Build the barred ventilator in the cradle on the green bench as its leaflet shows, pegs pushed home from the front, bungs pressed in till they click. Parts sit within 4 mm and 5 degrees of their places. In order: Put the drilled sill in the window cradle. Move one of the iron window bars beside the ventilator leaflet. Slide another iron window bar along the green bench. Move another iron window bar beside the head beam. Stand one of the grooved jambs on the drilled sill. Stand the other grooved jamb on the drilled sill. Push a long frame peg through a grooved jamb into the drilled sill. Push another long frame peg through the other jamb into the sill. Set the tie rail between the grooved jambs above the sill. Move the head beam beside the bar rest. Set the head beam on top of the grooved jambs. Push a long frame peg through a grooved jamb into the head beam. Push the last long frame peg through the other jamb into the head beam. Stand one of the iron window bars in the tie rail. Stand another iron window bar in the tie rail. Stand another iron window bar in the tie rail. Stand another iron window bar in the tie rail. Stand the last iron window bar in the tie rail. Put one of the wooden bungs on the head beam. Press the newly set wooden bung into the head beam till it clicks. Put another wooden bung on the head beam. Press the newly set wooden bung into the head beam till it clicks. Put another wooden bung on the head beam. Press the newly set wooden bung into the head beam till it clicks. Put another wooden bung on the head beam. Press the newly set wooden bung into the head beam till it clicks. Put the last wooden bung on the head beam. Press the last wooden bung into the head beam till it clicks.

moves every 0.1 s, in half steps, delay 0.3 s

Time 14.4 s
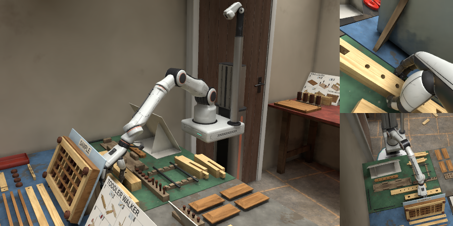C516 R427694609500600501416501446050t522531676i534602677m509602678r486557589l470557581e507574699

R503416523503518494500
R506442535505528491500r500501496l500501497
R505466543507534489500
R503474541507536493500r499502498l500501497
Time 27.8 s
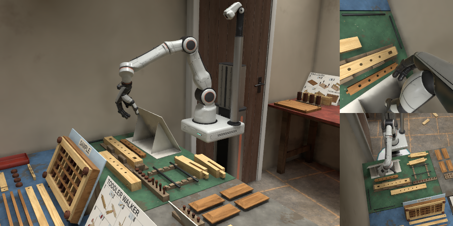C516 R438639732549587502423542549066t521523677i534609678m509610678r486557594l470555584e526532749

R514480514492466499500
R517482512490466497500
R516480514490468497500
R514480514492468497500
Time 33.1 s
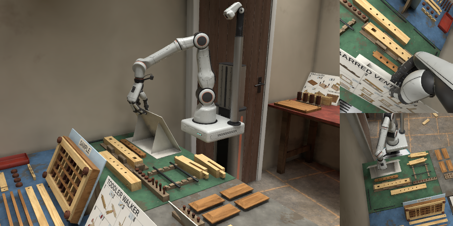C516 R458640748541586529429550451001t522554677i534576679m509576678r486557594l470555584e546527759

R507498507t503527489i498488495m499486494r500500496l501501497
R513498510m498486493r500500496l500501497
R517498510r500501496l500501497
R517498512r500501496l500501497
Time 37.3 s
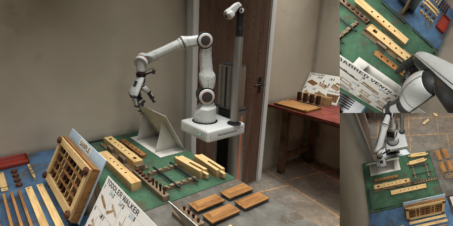C516 R461631751541586529429550451078t521500678i528636680m507562629r486557594l470555584e553526760

hold
hold
hold
R468504496502514502500
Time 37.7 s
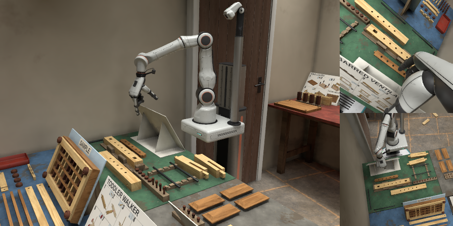C516 R461631751541586529429550451100t521484675i522649676m509562606r486557594l470555584e553526760

R435508490503528504500
R419514488505532507500
R417518488507534509500
R417522490507534511500
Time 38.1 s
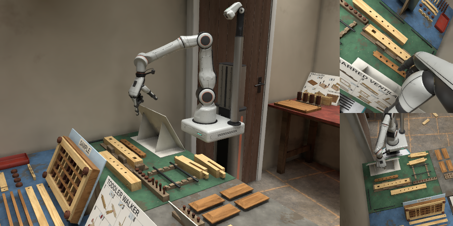C516 R458631750542587527427550454100t521484675i522648676m509562606r486557594l470555584e550526759

R419528490506534513500
R422534493506536515500
R426538495504534515500
R428540495504534515500
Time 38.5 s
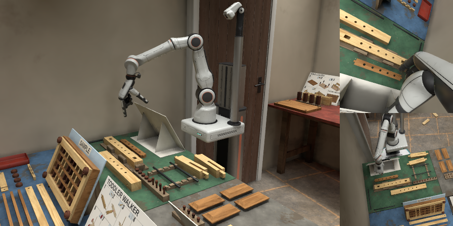C516 R440635747544587520416548476100t521484675i522648676m509562606r486557594l470555584e535529758

R430542496504534517500
R428544495504534517500
R430542497504534517500
R430542497506534517500
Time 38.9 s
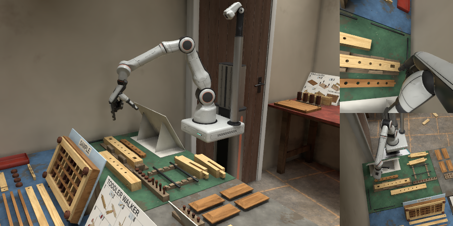C516 R423643746542590512409542502100t521484675i522648676m509562606r486557594l470555585e522534755

R432544496506534517500
R432546496504534517500
R434546498504532517500
R434548498504532517500
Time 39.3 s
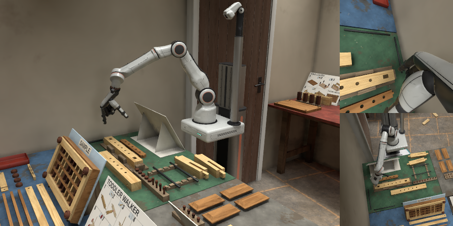C516 R407653744535594505409532527100t521484675i522648676m509562606r486557594l470555585e510540752

R436550496504532519500
R438550496506534519500
R440548497506534519500
R442546497504532521500
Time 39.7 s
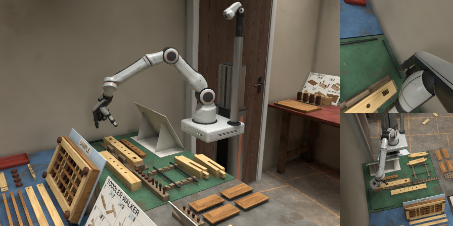C516 R391664743526597500417522551100t521484675i522648676m509562606r486557594l470555585e497550748

R444548497504532519500
R446554499504530519500
R451560504504526519500
R464556512505518513500
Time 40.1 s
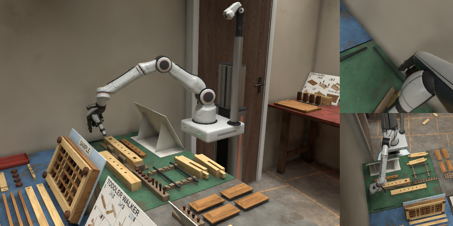C516 R377675743513599498430511571100t521484675i522648676m509562606r486557594l470555585e487563744

R478546515503510508500
R491528511
hold
hold
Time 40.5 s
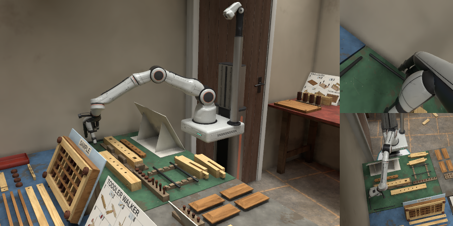C516 R366688743503600499445502583100t521484675i522648676m509562606r486557594l470555584e478579741

hold
R497506508
R492512515
R492516517
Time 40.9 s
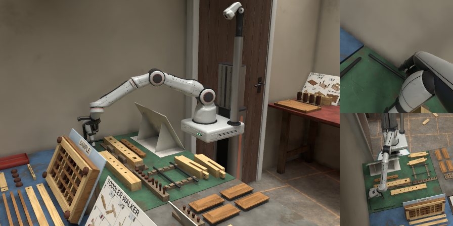C516 R364691745501600500446501584100t521484675i522648676m509562606r486557594l470555585e477582741

R495514509
R498514504
R500516502
R502514502
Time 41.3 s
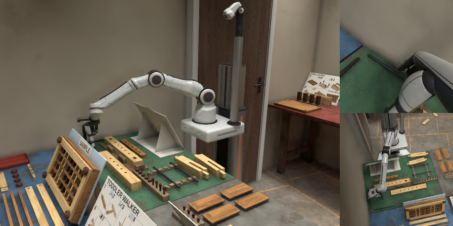C516 R363694747501600500446501584100t521484675i522648676m509562606r486557594l470555585e476584742

R502510500
hold
R504500497
R509498489
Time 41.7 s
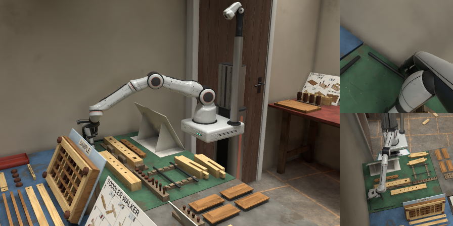C516 R362698748501600500446501584100t521484675i522648676m509562606r486557594l470555585e475587742

R514498482
R515496478
R517498478
R517502480500500500500i500497501
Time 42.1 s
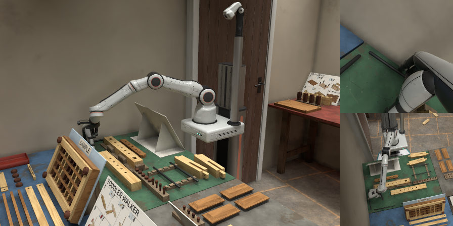C516 R363699747500600500446500584100t521484675i522649676m509562606r486557594l470555585e475587741

R517502478
R517504478i500495502
R519504478i500493503
R519504478
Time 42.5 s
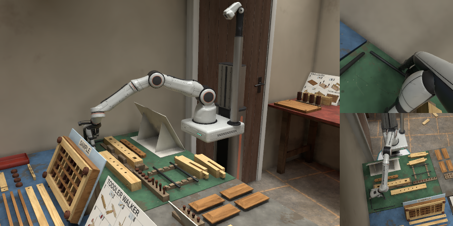C516 R365698742499600500446499584101t521484675i521652675m509562606r486557594l470555585e476584739

R517506480i501493503
R514506484
R511506491
R508504497
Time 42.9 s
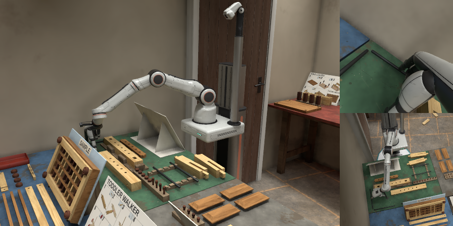C516 R368697737499600501446498584100t521484675i521648676m509562606r486557594l470555585e478582736

R504504500
R499496506
R497482512i500504499
R494466513i500506498
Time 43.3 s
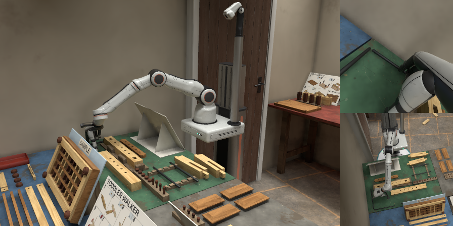C516 R370698735499600501446498584097t521484675i522643678m509562606r486557594l470555585e479582735

R494464513
R497476508
hold
hold
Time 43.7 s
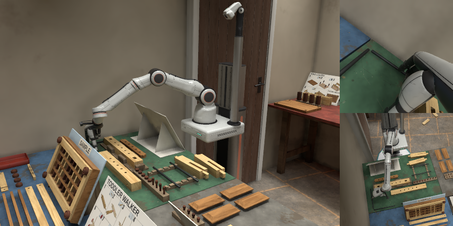C516 R369694737500600500446500584099t521485675i522647677m509562606r486557594l470555585e479579737

hold
hold
hold
hold
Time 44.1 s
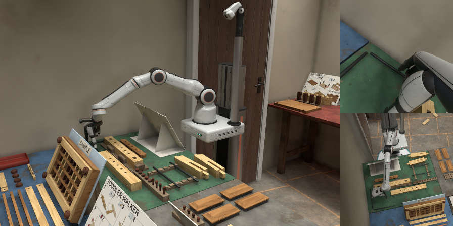C516 R369692737500600500446500584100t521485675i522648676m509562606r486557594l470555585e479579737

hold
hold
hold
hold
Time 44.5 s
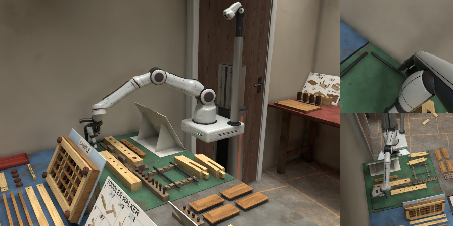C516 R369692737500600500446500584100t521485675i522648676m509562606r486557594l470555585e479579737

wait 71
R492506519
R482512536
R482516534
R489514521500500500500
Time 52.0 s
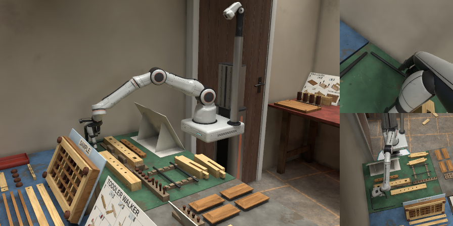C516 R368692738500600500446500584100t521484675i522648676m509562606r486557594l470555584e479579737

R497516508502500500500
R500516502
R502510500
R502504500
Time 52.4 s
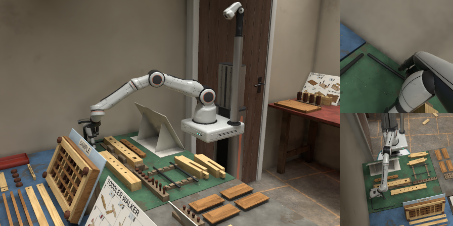C516 R365696744501600500446500584100t521484675i522648676m509562606r486557594l470555585e477583740

R504502498
R505500495
R507494489
R512490485
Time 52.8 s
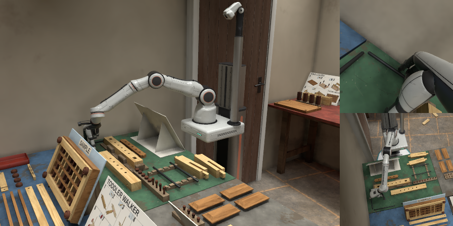C516 R365698744501600501446500584100t521484675i522648676m509562606r486557594l470555585e476585740

R514490486
R512490485
R510492485
R512494485
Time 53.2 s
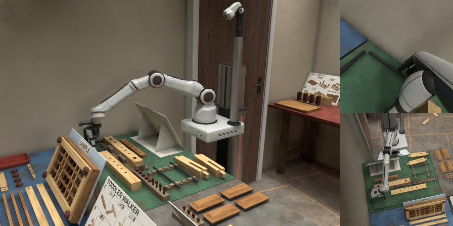C516 R367698741500600501446500584100t521484675i522649676m509562606r486557594l470555585e477584739

R512496485
R512496485
R512498485
R512498485
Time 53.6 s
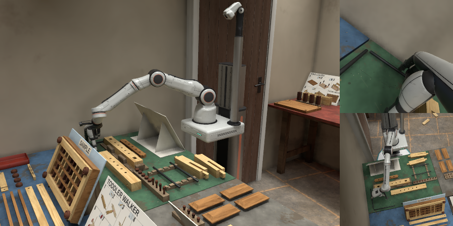C516 R369696738500600501446499584100t521484675i522649676m509562606r486557594l470555585e478582737

R510498485
R510500487
R512502487
R512502485
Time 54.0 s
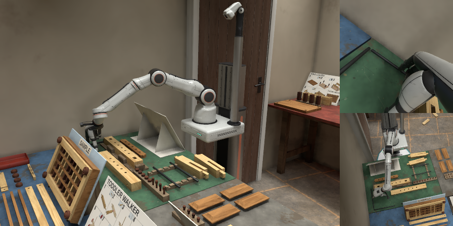C516 R371696735500600501446499584100t521484675i522648676m509562606r486557594l470555585e479581735

R510504485
R510504487
R509500491
R507492495
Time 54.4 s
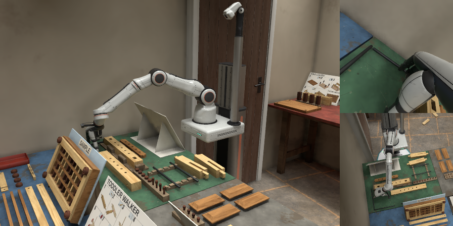C516 R373697731500600501446499584100t521484675i522648676m509562606r486557594l470555585e480580734

R504484497
R502476500
R500472504
R497472508
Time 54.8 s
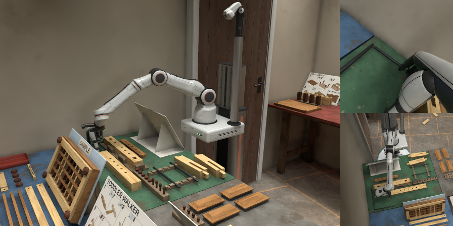C516 R374697730500600501446499584100t521484675i522648676m509562606r486557594l470555585e480580733

R497482506
hold
hold
hold
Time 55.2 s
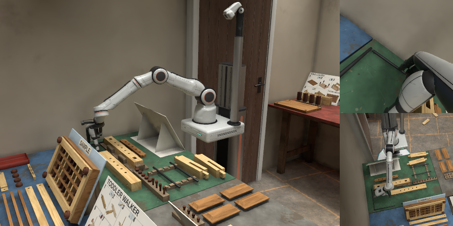C516 R373691730500600501446499584100t521484675i522648676m509562606r486557594l470555585e481577733

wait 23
R497498512
R489502523498500500500
R482508534
R479512538
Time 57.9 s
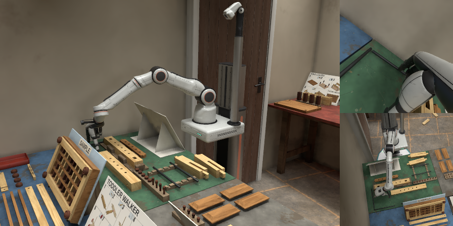C516 R373691730500600501446500584100t521484675i522648676m509562606r486557594l470555585e481577734

R482514532
R489516521
R497518508
R500514502
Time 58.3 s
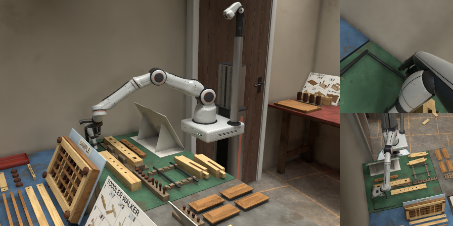C516 R369694738501600500446501584100t521484675i522648676m509562606r486557594l470555585e479580737

R502510500
R502506498
R504502497
R505498495
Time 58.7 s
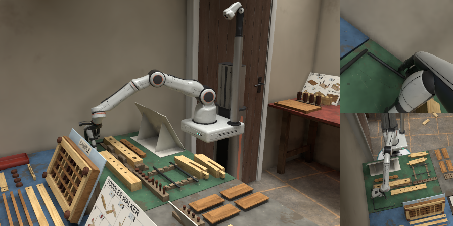C516 R368698739501600500446501584100t521484675i522648676m509562606r486557594l470555585e477583738

R509492491
R512490485
R512490483
R512492483
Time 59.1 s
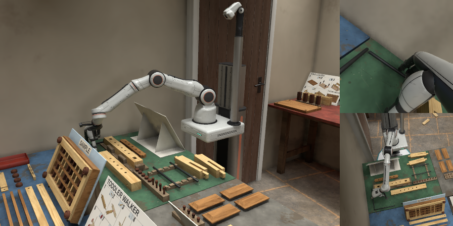C516 R368698738501600500446500584100t521484675i522649676m509562606r486557594l470555585e477583737

R514492482
R514494482
R512496483
R512496483
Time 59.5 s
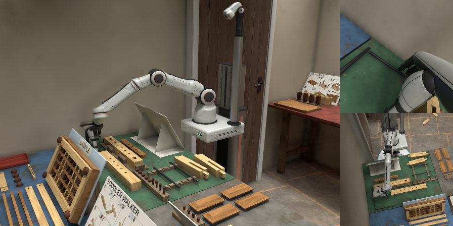C516 R371697735500600500446500584100t521484675i522649676m509562606r486557594l470555585e479581736

R509492489
R504488497
R502480500
R502474500
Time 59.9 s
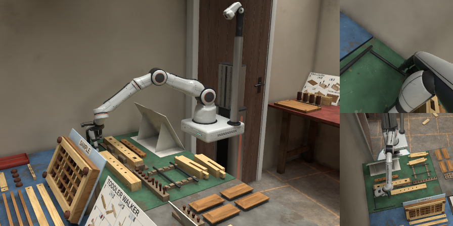C516 R373696731500600500446500584100t521484675i522648676m509562606r486557594l470555585e480579734

R502482500
hold
hold
hold
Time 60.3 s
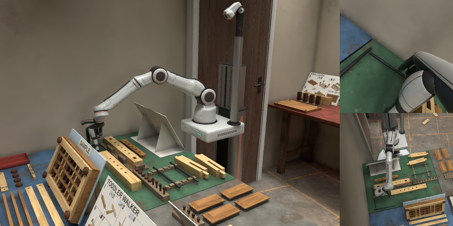C516 R373692731500600500446500584100t521484675i522648676m509562606r486557594l470555585e481577734

hold
hold
hold
hold
R502496500
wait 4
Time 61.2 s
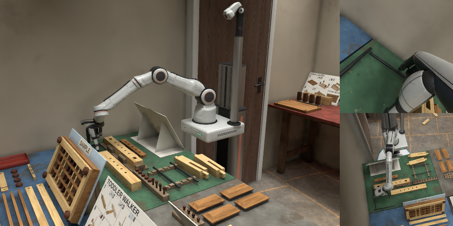C516 R373692731501600500446500584100t521484675i522648676m509562606r486557594l470555585e481577734

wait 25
R502490502t500502501i499491502
R500482504502500500500t500508501i499485502
R499478508504500498500t500512501i500484501
R497480508t500513501i500489500
R495484509504500497500i500489500
R495490509505500495500i500489500
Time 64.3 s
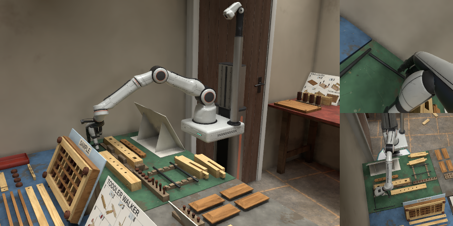C516 R373690731501600501446500584092t521487676i521638678m509562606r486557594l470555585e481576734

R493498511505500495500t500503498i500489500
R490502513504500497500t500509499i500489495
R490504515504500497500t500511500i500488488
R490504515504500497500t500512500i502488480
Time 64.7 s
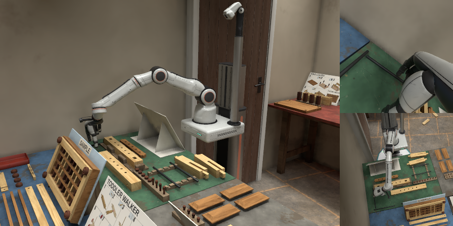C516 R372687733503600504446499584070t521500677i521622678m509562606r486557594l470555585e481577734

R493508509505500495500t500512499i502489484
R495510505507500495500t500510495i502490492
R495512505t500510490i501490499
R495510509502500498500t501511482i501489500
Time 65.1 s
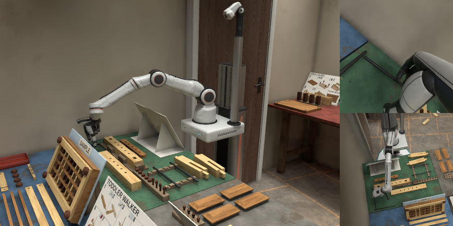C516 R370688736507600507446498584049t522512677i522604664m509562606r486557594l470555585e478583735

R492508515502500498500t502511483i501495500
R490506517t502509490i501496500
R490504517500500498500t501508497
R492502519t501507499
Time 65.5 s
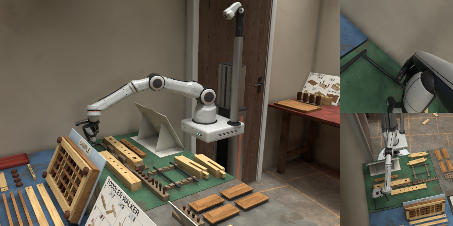C516 R368691738510599510446497584027t522529665i524590657m509562605r486557594l470555585e476588734

R492502517
R492502517t500504500
R494504517t500503500
R494504519t500504500
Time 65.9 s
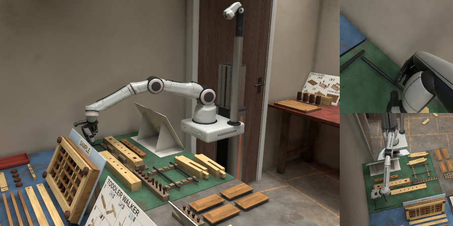C516 R366692742512599511446497584013t524540655i525587657m509562605r486557594l470555585e474593736

R492504517t500500499i500499500
R492506517t500503499i500496498m500500498r500500498l500500499
R494508515498498500500t500502500i500499499m499500500r499500500l501500500
R496510514t500502500i500498499
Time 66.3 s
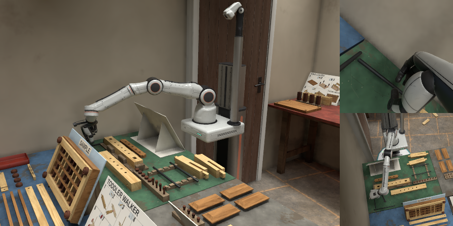C516 R364693746512599511446497584009t525544655i525587657m509562605r486557594l470555585e473595738

R497512512500500500500t500505498i500496498m500500497r500501497l500501497
R499514506t500501501i500501501m500500501r501500500l500500501
R502510502r500500501l500500501
Rt500498501r500500502
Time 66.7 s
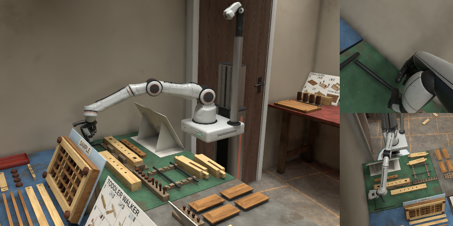C516 R362696749512599510445498584006t525547654i526585656m508562605r485557594l470555584e472597740

hold
hold
hold
Ri499500500
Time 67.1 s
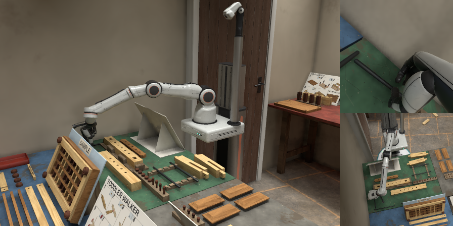C516 R362698750512599510445498584005t525548655i526586657m508562606r486557594l470556585e472600740

R502502500
R502506500
R502510500
R502510500
R502510500
R502508500
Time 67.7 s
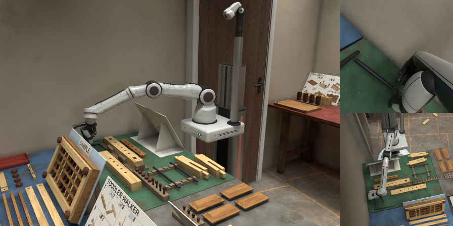C516 R362699750512599510445498584006t525547654i525586657m509562606r486557594l470556585e472600740

R502508500i501500500
R502506500
R502506500
R502506500i499500500
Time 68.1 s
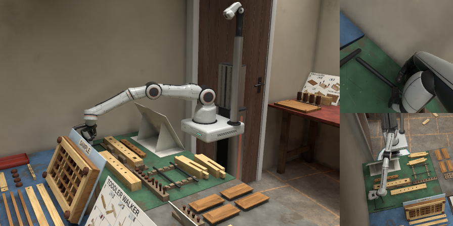C516 R362702750512599510445498584006t525547654i525586657m509562606r486557594l470556585e471603740

R504508500
R504508500
R502498500
hold
